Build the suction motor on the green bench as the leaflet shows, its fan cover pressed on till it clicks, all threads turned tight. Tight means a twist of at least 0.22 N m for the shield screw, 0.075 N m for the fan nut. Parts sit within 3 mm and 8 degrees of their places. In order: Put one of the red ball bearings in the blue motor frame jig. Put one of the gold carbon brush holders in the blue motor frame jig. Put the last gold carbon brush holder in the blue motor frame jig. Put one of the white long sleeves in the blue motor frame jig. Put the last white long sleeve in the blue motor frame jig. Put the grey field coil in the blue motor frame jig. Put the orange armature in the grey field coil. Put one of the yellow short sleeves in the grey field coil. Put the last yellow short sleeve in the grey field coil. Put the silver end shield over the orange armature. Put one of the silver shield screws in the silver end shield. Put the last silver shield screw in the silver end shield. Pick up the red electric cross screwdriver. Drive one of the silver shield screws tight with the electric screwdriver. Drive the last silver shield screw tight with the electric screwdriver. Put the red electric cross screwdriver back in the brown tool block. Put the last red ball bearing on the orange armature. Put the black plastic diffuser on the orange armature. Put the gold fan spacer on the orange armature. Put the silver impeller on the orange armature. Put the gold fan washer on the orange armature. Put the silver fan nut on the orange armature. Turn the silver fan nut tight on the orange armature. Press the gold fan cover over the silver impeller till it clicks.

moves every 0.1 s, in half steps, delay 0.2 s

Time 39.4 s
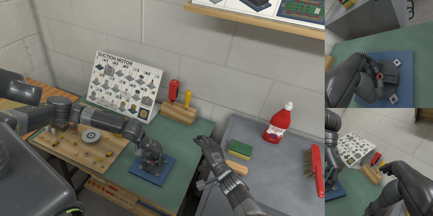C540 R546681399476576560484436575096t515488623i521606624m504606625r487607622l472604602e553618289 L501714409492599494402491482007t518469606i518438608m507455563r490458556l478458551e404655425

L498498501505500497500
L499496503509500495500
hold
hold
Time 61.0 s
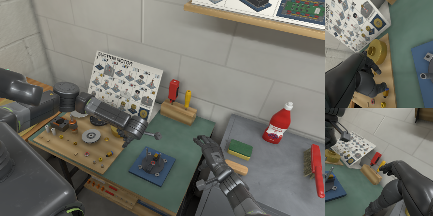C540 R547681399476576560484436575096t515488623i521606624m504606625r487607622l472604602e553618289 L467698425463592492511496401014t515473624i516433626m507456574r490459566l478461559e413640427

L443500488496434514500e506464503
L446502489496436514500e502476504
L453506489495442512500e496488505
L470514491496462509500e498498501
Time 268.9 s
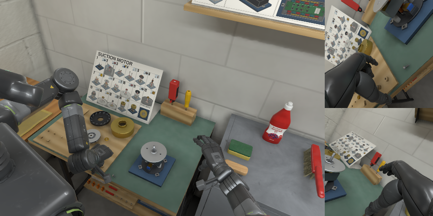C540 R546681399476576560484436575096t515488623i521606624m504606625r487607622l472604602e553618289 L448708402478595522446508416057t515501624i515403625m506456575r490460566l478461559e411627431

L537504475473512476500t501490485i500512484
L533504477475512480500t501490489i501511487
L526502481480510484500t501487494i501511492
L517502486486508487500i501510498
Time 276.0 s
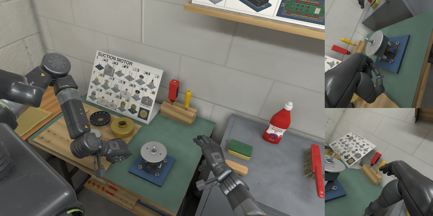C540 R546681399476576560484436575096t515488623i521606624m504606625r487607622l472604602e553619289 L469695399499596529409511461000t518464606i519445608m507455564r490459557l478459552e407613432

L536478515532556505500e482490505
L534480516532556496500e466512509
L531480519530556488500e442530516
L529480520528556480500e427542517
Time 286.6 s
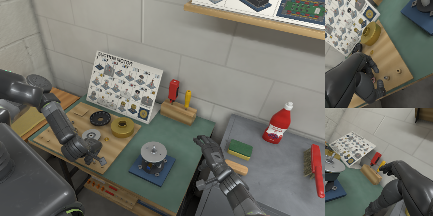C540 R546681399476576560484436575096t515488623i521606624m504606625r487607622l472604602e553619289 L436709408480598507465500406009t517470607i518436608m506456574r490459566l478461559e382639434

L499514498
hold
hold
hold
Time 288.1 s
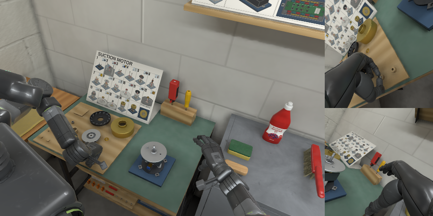C540 R546681399476576560484436575096t515488623i521606624m504606625r487607622l472604602e553619289 L436714408481598507465500406000t517465607i519445609m506456574r490459566l478461559e383642433

Li501504498
Lt500497499m500500497r500500497
Lm500500497r500500497l500500498
Lm500500497l500500498
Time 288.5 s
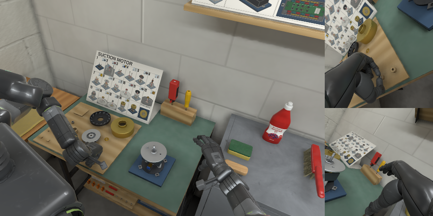C540 R546681399476576560484436575096t515488623i521606624m504606625r487607622l472604602e553619289 L436714408480598507465500406000t518465606i520445608m506456571r490459563l479461557e383642433

Lm500500497r500499498l500499498
hold
L498496501
L498494501
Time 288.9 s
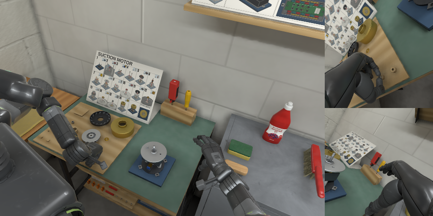C540 R546681399476576560484436575096t515488623i521606624m504606625r487607622l472604602e553619289 L436714408480598507465500406000t517465606i519446608m506456568r490459560l479460554e383642433

L498492501
L498490501
Le504490503
Lt501497498m500500499r499499499l500500499
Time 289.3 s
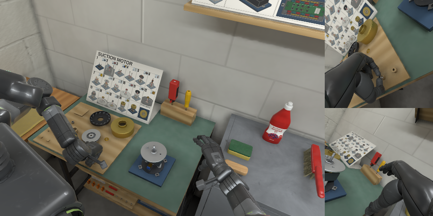C540 R546681399476576560484436575096t515488623i521606624m504606625r487607622l472604602e553619289 L436713408480598507465500406000t517465606i520446608m506456567r490459560l479460554e382642433

hold
hold
L497494499
L497488499
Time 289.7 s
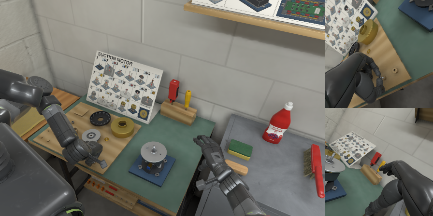C540 R546681399476576560484436575096t515488623i521606624m504606625r487607622l472604602e553619289 L436713408480598507465500406000t518465606i520446608m506456566r490458559l478459553e383640433

L497484499
L499484498
L499488498
hold
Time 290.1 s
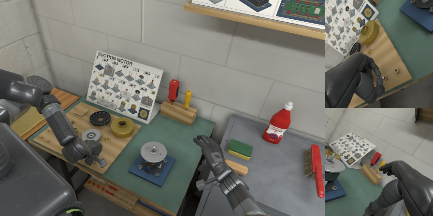C540 R546681399476576560484436575096t515488623i521606624m504606625r487607622l472604602e553619289 L436711408480598507465500406000t518465606i520446608m506456566r490458559l478460553e383640434

hold
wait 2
L500484500i500502499
L504472500t500497499
L524462498500506500500m500500501r500501500l500500501
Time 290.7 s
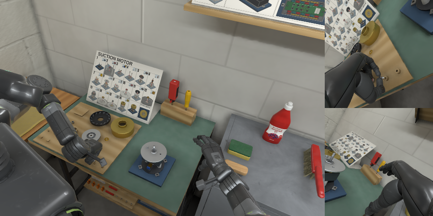C540 R546681399476576560484436575096t515488623i521606624m504606625r487607622l472604602e553619289 L436710408480598507465500406000t518465606i520446608m506456566r490458559l478460553e383639434

L546462497498514501500
L574456498496522502500e552468503
L594454496496526502500m500500501r500500501e564464501
L605450495496528502500e570462498
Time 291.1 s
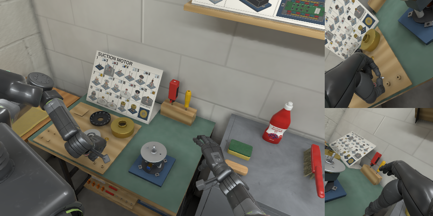C540 R546681399476576560484436575096t515488623i521606624m504606625r487607622l472604602e553619289 L442703408480598508460499409000t518465606i519446608m506456567r490459559l478460554e385636434

L607450496496528502500e568462495
L605448497496528502500e562462493
L605448497496528500500e561466487
L607448496496528500500e559466486
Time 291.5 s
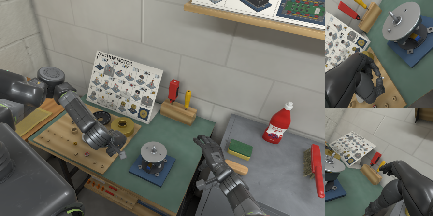C540 R547681399476576560484436575096t515488623i521606624m504606625r487607622l472604602e553619289 L464693408480598509443496418000t518465606i519446608m506456568r490458560l478460554e399629434

L608448497498528501500
L608450497498530501500
L604452498496530502500
L595462498496530502500
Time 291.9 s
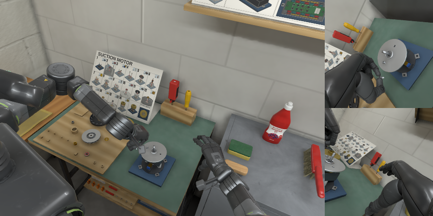C540 R546681399476576560484436575096t515488623i521606624m504606625r487607622l472604602e553619289 L486683407480597511428493431000t518465606i519446608m506456568r490458560l478460554e412622431

L583480498498528501500
L560520497500518500500e539510479
L540552498e531526481
L518558499
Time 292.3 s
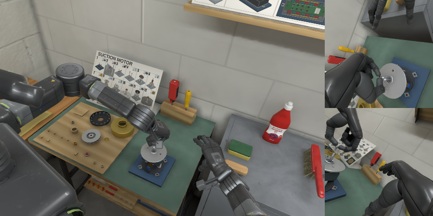C540 R547681399476576560484436575096t515488623i521606624m504606625r487607622l472604602e553619289 L505678407480597513416490447000t518465606i519446608m506456568r490458560l478460554e423619426

L503542501499500498500
L496522500
hold
hold
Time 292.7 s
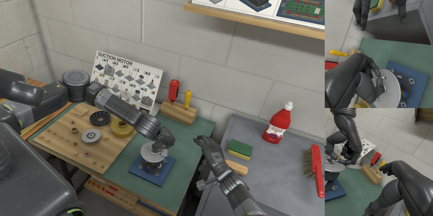C540 R547681399476576560484436575096t515488623i521606624m504606625r487607622l472604602e553618289 L509688406480597513415490448000t518465606i519446608m506456568r490458560l478460554e427624423

hold
L498498501
hold
hold
hold
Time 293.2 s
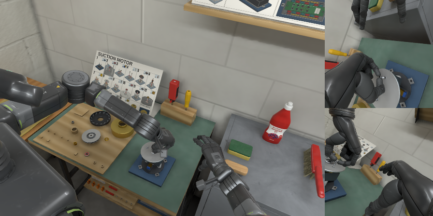C540 R547681399476576560484436575096t515488623i521606624m504606625r487607622l472604602e553618289 L509688407481597513415490448000t518465606i519446608m506456568r490458560l478460554e427624423

L498502496504500500500
L498504496508500502500
L498504496
hold
hold
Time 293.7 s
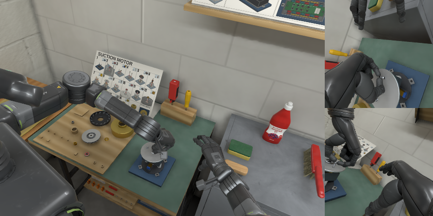C540 R546681399476576560484436575096t515488623i521606624m504606625r487607622l472604602e553618289 L509689406480597515415491448000t518465606i519446608m506456568r490458560l478460554e428625423

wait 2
L498498496503500501500
L498500496504500503500
L499502498
L497504499
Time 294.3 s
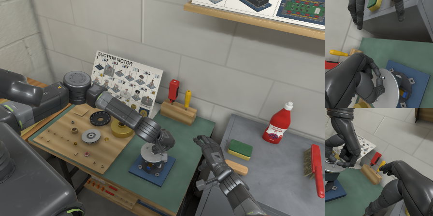C540 R546681399476576560484436575096t515488623i521606624m504606625r487607622l472604602e553618289 L509689406479596517415491447000t518465606i519446608m506456568r490458560l478460554e429624422

hold
hold
hold
hold
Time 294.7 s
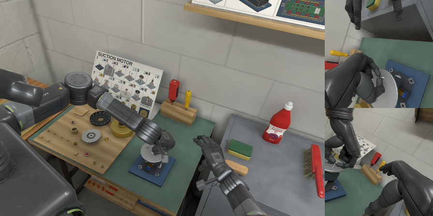C540 R547681399476576560484436575096t515488623i521606624m504606625r487607622l472604602e553618289 L509690406478596518415491447000t517465606i519446608m506456568r490458560l478460554e429625422

hold
L498496501499500503500
L497492499
L497492499499500503500
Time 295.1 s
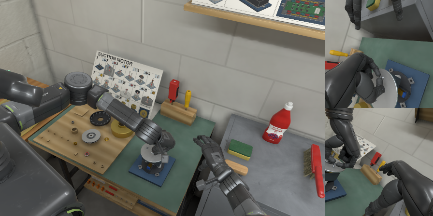C540 R546681399476576560484436575096t515488623i521606624m504606625r487607622l472604602e553618289 L509690406478596518416490447000t517465606i519446608m506456568r490458560l478460554e429625422

L497494499
hold
hold
hold
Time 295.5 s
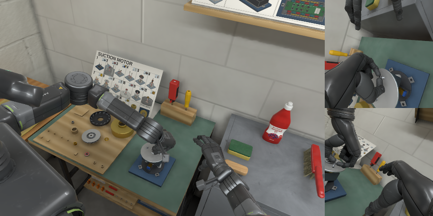C540 R546681399476576560484436575096t515488623i521606624m504606625r487607622l472604602e553618289 L509689406476596517416489447000t517465606i519446608m506456568r490458560l478460554e430624421

L497500499502500499500
L497504499504500498500
hold
hold
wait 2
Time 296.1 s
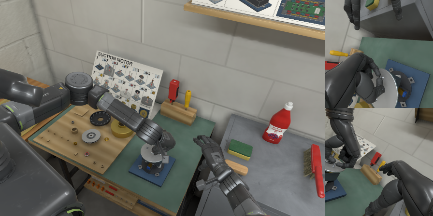C540 R546681399476576560484436575096t515488623i521606624m504606625r487607622l472604602e553618289 L509690406477596518416490447000t517465606i519446608m506456568r490458560l478460554e430625421

hold
L496498502496500497500
L496496502493500495500
L496494502492500493500
L496492502493500495500
L496494500495500496500
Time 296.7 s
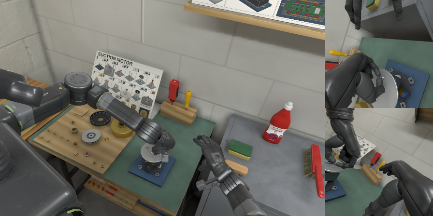C540 R547681399476576560484436575096t515488623i521606624m504606625r487607622l472604602e553618289 L509690406478596516415490448000t517465606i519446608m506456568r490458560l478460554e429625422

hold
hold
hold
hold
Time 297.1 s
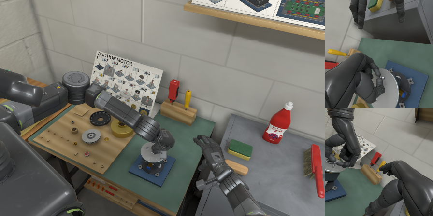C540 R546681399476576560484436575096t515488623i521606624m504606625r487607622l472604602e553618289 L509689406481597513415491448000t517465606i519446608m506456568r490458560l478460554e427625423

L499498498505500504500
L499500498510500506500
L499502498509500504500
L497504499
hold
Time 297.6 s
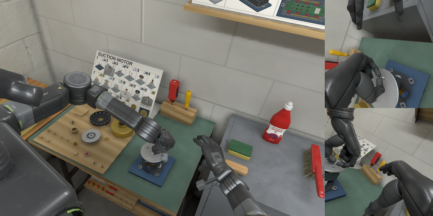C540 R546681399476576560484436575096t515488623i521606624m504606625r487607622l472604602e553618289 L509689406479596517415490447000t517465606i519446608m506456568r490458560l478460554e429625422

hold
hold
hold
hold
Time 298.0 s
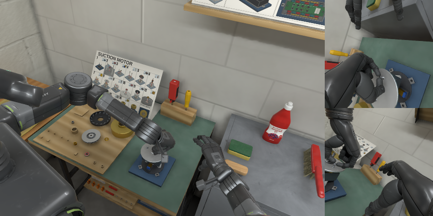C540 R546681399476576560484436575096t515488623i521606624m504606625r487607622l472604602e553618289 L509690406479596518416491447000t517465606i519446608m506456568r490458560l478460554e429625422

L497502499
L497506499
hold
hold
